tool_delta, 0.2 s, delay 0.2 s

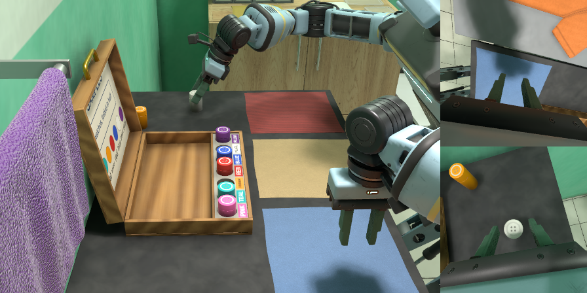R -67 627 1303, -50 87 -1, -2 0 100, 61. L 225 557 625, 0 100 0, -100 0 -4, 34. Base. Camera 680, 0 53 85, 100 0 0

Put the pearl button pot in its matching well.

R501500503500501500500 L500500500 B500500500
